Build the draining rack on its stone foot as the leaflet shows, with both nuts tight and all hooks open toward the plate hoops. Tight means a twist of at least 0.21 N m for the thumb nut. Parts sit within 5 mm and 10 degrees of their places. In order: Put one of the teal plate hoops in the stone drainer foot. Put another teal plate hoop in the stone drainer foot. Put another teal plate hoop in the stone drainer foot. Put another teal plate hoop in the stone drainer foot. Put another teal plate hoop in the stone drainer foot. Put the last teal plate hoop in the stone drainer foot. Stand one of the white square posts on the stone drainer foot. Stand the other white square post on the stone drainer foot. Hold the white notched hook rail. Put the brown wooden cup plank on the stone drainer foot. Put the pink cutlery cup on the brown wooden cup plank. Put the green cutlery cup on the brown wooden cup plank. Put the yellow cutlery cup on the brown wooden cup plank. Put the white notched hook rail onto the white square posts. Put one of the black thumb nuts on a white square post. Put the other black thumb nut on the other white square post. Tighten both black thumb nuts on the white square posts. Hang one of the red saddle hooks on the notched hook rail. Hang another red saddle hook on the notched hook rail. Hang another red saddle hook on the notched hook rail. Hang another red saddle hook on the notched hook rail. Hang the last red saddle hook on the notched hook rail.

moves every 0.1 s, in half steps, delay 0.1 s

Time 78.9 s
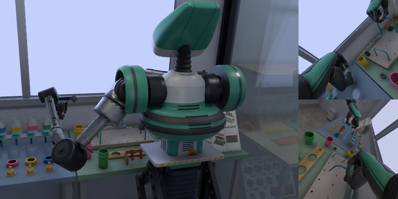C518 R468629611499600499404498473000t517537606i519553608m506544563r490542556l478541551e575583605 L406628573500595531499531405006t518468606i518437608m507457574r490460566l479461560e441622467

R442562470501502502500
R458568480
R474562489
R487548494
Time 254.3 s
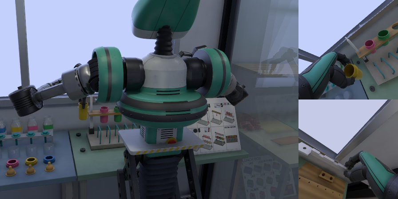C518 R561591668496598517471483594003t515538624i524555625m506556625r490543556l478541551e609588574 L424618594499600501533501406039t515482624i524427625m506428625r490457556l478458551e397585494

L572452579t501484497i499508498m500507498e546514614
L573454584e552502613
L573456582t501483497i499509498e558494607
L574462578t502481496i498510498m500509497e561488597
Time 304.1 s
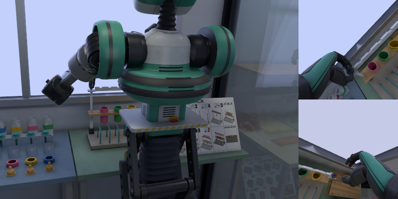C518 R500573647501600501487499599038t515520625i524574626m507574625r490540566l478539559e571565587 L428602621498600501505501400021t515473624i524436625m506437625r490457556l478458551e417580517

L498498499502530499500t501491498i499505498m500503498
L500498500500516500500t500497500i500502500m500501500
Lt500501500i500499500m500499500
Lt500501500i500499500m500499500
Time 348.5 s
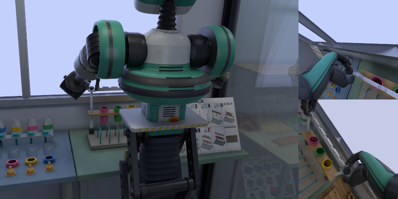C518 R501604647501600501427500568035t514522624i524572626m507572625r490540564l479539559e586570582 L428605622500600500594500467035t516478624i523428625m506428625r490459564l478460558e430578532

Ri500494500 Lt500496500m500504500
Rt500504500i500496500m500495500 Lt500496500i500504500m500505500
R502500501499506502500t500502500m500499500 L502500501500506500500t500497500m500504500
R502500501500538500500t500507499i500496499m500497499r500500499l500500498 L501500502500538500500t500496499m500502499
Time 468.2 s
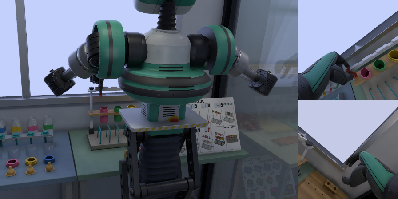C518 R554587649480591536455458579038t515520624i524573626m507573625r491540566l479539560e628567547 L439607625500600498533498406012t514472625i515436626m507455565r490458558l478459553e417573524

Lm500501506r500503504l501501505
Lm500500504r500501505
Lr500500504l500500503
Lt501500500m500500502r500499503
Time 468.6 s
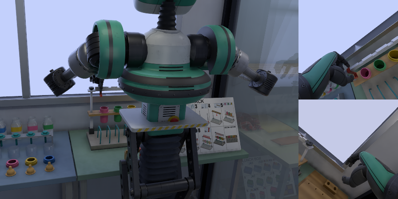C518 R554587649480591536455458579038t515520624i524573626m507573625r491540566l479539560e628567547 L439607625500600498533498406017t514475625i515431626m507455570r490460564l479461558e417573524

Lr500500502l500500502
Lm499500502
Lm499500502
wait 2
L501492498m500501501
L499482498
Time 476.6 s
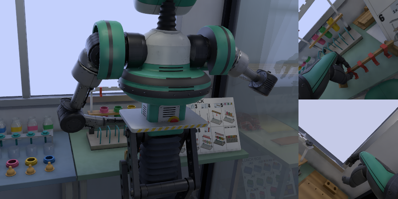C518 R554587649480591536455458579038t515520624i524573626m507573625r491540566l479539560e628567547 L499663563497600501529502404003t515467624i516441625m506456567r491459559l479460554e434599498

L499462496m500499498r499499499l500499499
L502450492e488492505
L503446490
L502458492
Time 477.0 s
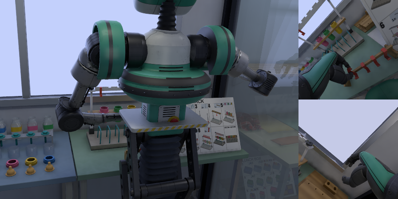C518 R554587649480591536455458579038t515520624i524573626m507573625r491540566l479539560e628567547 L499653562497600501529502404004t515467624i516441625m506455565r490458558l478459553e432598498

L501472496
L501486498
hold
hold
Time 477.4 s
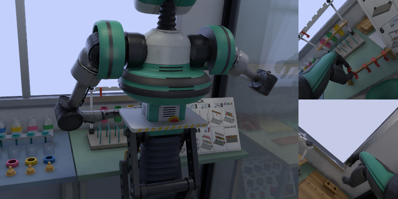C518 R554587649480591536455458579038t515520624i524573626m507573625r491540566l479539560e628567547 L499649561497600501529502404004t515467624i516441625m506455565r490458558l478459553e432598498

L494492509
L484480521
L471464540
L460452558
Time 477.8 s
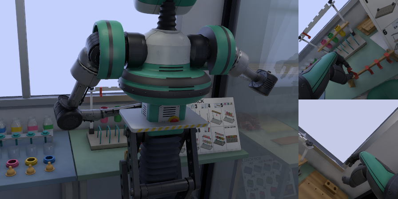C518 R554587649480591536455458579038t515520624i524573626m507573625r491540566l479539560e628567547 L497647564497600501529502404004t515467624i516441625m506455565r490458558l478459553e431597499

L452440570e472474534
L446434577e471470540
L443432580501498498500e473470538
L445432581e478470537
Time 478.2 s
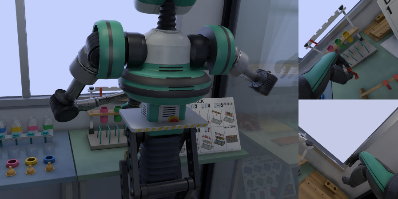C518 R554587649480591536455458579038t515520624i524573626m507573625r491540566l479539560e628567547 L485632581497600501530501405004t515467624i516441625m506455565r490458558l478459553e424591507

L445430581
L445430581500498500500
L443432580
L443432580
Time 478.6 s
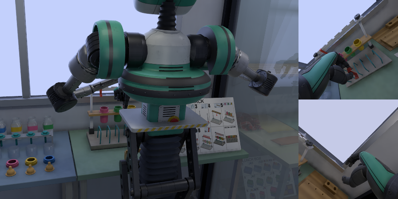C518 R554587649480591536455458579038t515520624i524573626m507573625r491540566l479539560e628567547 L474619596498600500532501405004t515467624i516441625m506455565r490458558l478459553e422586514

L446432579
L446432579501498498500e494460546
L445432581
L446434579
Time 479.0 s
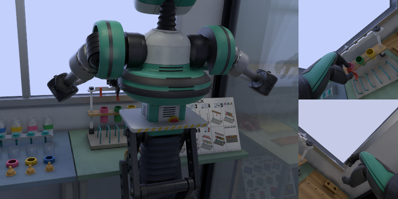C518 R554587649480591536455458579038t515520624i524573626m507573625r491540566l479539560e628567547 L461602615499600500533500406004t515467624i516441625m506455565r490458558l478459553e420576525

L453446568
L462462556500498500500
L473486538
L486506521
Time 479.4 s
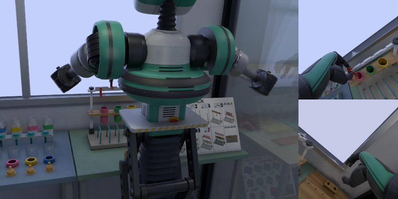C518 R554587649480591536455458579038t515520624i524573626m507573625r491540566l479539560e628567547 L452594627499600500534500406004t515467624i516441625m506455565r490458558l478459553e421571531

L494514509
L498514501
hold
hold
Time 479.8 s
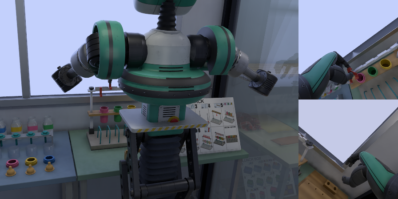C518 R554587649480591536455458579038t515520624i524573626m507573625r491540566l479539560e628567547 L451596628499600500534500406004t515467624i516441625m506455565r490458558l478459553e422571532

hold
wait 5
L501506502
L501512502
L499516504502502501500
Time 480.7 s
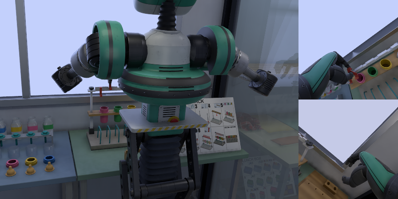C518 R554587649480591536455458579038t515520624i524573626m507573625r491540566l479539560e628567547 L451597629499600500534500406004t515467624i516441625m506455565r490458558l478459553e422572532

L499516504
L499514504
L499512504
L499512504
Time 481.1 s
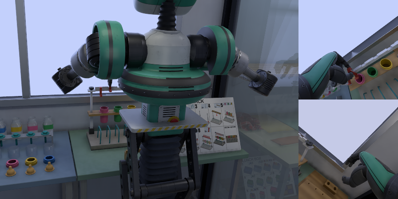C518 R554587649480591536455458579038t515520624i524573626m507573625r491540566l479539560e628567547 L451600630499600501533501406004t515467624i516441625m506455565r490458558l478459553e422572531

L499514502
L500514500
L501512498
L501508498
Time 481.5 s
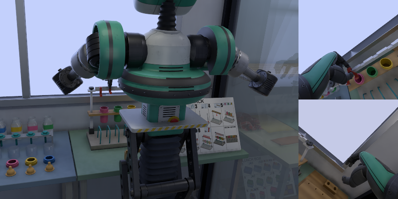C518 R554587649480591536455458579038t515520624i524573626m507573625r491540566l479539560e628567547 L451603630499600501533501406004t515467624i516441625m506455565r490458558l478459553e423574531

hold
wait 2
L500502500
L500504500
L501508498
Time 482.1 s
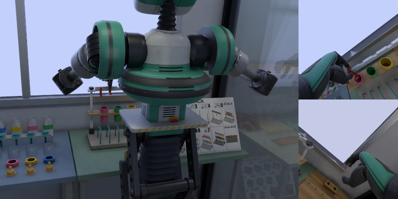C518 R554587649480591536455458579038t515520624i524573626m507573625r491540566l479539560e628567547 L451604630499600501533501406004t515467624i516441625m506455565r490458558l478459553e423574531

L501510498
L501510498
L500506500
hold
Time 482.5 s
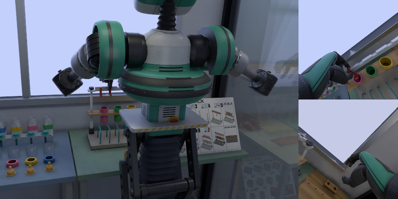C518 R554587649480591536455458579038t515520624i524573626m507573625r491540566l479539560e628567547 L451606630499600501533501406004t515467624i516441625m506455565r490458558l478459553e423575530

L500502500
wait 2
Lt501497499i501504499
Lt501500500i500500501
Lt500501500i500499500
Lt500501500i500498500
Lt500502500i500498499
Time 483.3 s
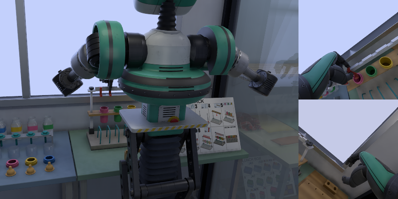C518 R554587649480591536455458579038t515520624i524573626m507573625r491540566l479539560e628567547 L451606630499600501533501406006t515468624i516439626m506455565r490458558l478459553e423575530

Lt500503500i499497500
Lt500507500i499493500m500500502r500500502l500500502
Lt500505500r500502503
Lm500502505r501503504l501502503
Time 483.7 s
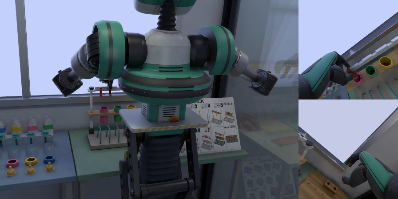C518 R554587649480591536455458579038t515520624i524573626m507573625r491540566l479539560e628567547 L451607630499600501533501406013t515473624i515434626m506455566r490459559l478459554e423575530

Lt500501500m500501504r500502503l501502503
Lr500500502l501501504
Lm500500502r500500502l500500503
Lm500500502r500500502
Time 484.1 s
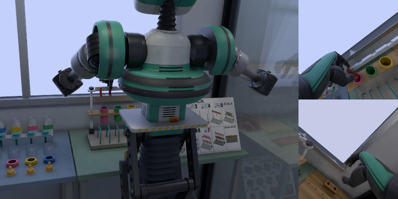C518 R554587649480591536455458579038t515520624i524573626m507573625r491540566l479539560e628567547 L451607630499600501533501406016t515475624i515431626m506457570r490461563l479461558e423575530

Lm500500502r500500502
Lm500500502r500499501
Lm500500502r500499501
Lm500500502
L500494500m500499502
L500486500
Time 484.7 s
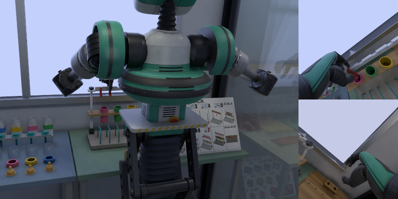C518 R554587649480591536455458579038t515520624i524573626m507573625r491540566l479539560e628567547 L451607630499600501533501406016t515475624i515431626m506457573r490460566l478461559e423575530

L500476500
L501466498
L501464498
L500470500e494484507
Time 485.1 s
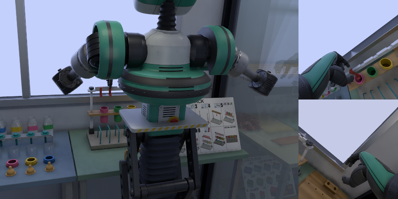C518 R554587649480591536455458579038t515520624i524573626m507573625r491540566l479539560e628567547 L451601630499600501533501406016t515475624i515431626m506456574r490460566l478461559e423573531

L498480499
hold
hold
L500500500
hold
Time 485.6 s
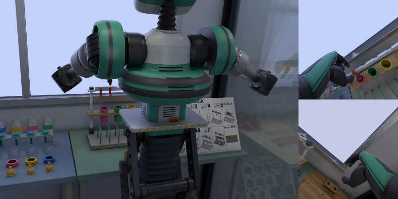C518 R554587649480591536455458579038t515520624i524573626m507573625r491540566l479539560e628567547 L451598630499600501533501406016t515475624i515431626m506456574r490460566l478461559e422571532

L505498495t500502500i500499500
L512496487
L527496470
L544494452
L556502436
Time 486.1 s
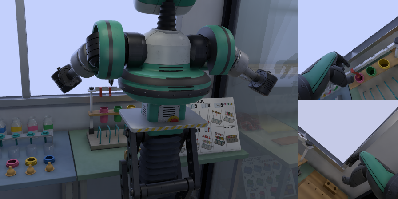C518 R554587649480591536455458579038t515520624i524573626m507573625r491540566l479539560e628567547 L455597625499600501533501406018t515477624i515430626m506456574r490460566l478461559e422573530

L565514428
L567534427499498502500
L567550429
L564562430e511532474
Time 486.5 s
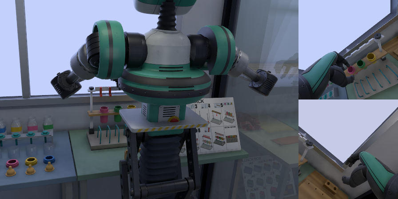C518 R554587649480591536455458579038t515520624i524573626m507573625r491540566l479539560e628567547 L467601613498600502533502406018t515477624i515430626m506456574r490460566l478461559e423578526

L564564432
L562566432
L564566432
L564566432
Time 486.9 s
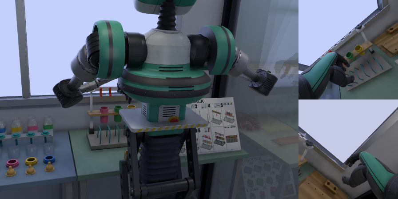C518 R554587649480591536455458579038t515520624i524573626m507573625r491540566l479539560e628567547 L483616596498600501533502406019t515477624i515430626m506456574r490460566l478461559e427587519

L564566432
L564566432e529530477
L562566432e531528477
L561566434e535528476
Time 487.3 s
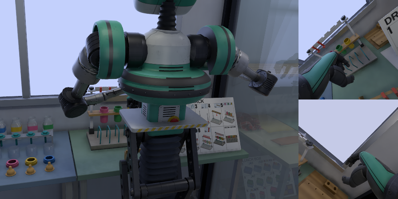C518 R554587649480591536455458579038t515520624i524573626m507573625r491540566l479539560e628567547 L495629584497600501533502406019t515477624i515430626m506456574r490460566l478461559e432592515

L561568436e540526475
L555564442e537524479
L544562454500498500500e532518480
L527558470e523514483
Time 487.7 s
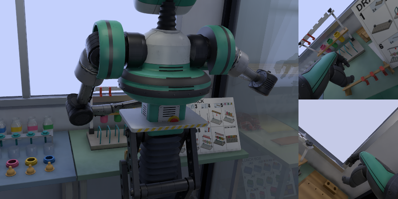C518 R554587649480591536455458579038t515520624i524573626m507573625r491540566l479539560e628567547 L508643571497600501533502406019t515477624i515430626m506456574r490460566l478461559e440598510

L514548485
L503538495
L500522500
L500512500
